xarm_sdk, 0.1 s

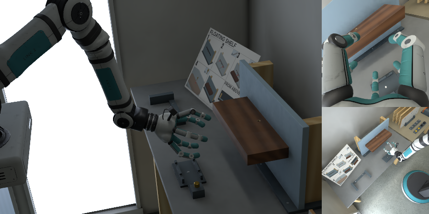R 670 214 173, 90 -23 -37, -39 -5 -92, 111, tips 0 -68 147, 58 -19 147, 36 49 147, -37 50 147, -58 -19 147. Base. Camera 364 -1113 1002, 12 88 -46, 98 -18 -9
arm.set_servo_cartesian([669.6, 213.5, 172.8, -111.7, -7.8, -101.1])
arm.set_gripper_position(597)
arm.move_thumb(0.0, -67.6, 146.9)
arm.move_index(58.5, -18.7, 146.7)
arm.move_middle(35.6, 49.4, 146.7)
arm.move_ring(-36.6, 50.1, 147.0)
arm.move_little(-58.2, -18.8, 146.7)
base.move(0.0, 0.0, 0.0)

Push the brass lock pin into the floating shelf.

arm.set_servo_cartesian([671.5, 215.9, 170.9, -112.7, -8.4, -100.0])
arm.set_gripper_position(496)
arm.move_thumb(0.0, -59.5, 146.9)
arm.move_index(47.5, -15.8, 146.7)
arm.move_middle(28.6, 39.4, 146.7)
arm.move_ring(-29.6, 41.1, 147.0)
arm.move_little(-47.2, -15.8, 146.7)
base.move(-0.1, 0.1, 0.0)
